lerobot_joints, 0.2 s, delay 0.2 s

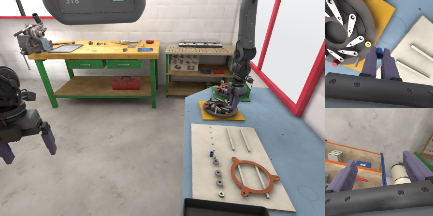R joints 65 56 -95 125 -76 -26 157, 308 -243 259, 0 0 -100, 0 100 0, 94. L joints 18 91 -105 89 -3 2 -4, 54 627 110, 0 0 -100, 100 -6 0, 15. Torso joints 618. Base. Camera 753 -5 613, -82 25 -52, 30 95 -1
{"right_j1.pos": 64.5, "right_j2.pos": 56.1, "right_j3.pos": -94.8, "right_j4.pos": 125.5, "right_j5.pos": -76.3, "right_j6.pos": -26.4, "right_j7.pos": 156.8, "right_grip.pos": 100, "left_j1.pos": 18.2, "left_j2.pos": 90.7, "left_j3.pos": -105.4, "left_j4.pos": 88.8, "left_j5.pos": -2.7, "left_j6.pos": 2.0, "left_j7.pos": -3.7, "left_grip.pos": 16, "t1.pos": 618.5, "forward.pos": 0.0, "left.pos": 0.0, "turn_left.pos": 0.0}

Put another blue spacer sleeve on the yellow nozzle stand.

{"right_j1.pos": 64.5, "right_j2.pos": 56.1, "right_j3.pos": -94.8, "right_j4.pos": 125.5, "right_j5.pos": -76.4, "right_j6.pos": -26.4, "right_j7.pos": 156.8, "right_grip.pos": 100, "left_j1.pos": 9.3, "left_j2.pos": 85.6, "left_j3.pos": -111.5, "left_j4.pos": 70.7, "left_j5.pos": 12.9, "left_j6.pos": 14.5, "left_j7.pos": -12.2, "left_grip.pos": 0, "t1.pos": 618.5, "forward.pos": -0.1, "left.pos": 0.1, "turn_left.pos": 0.0}
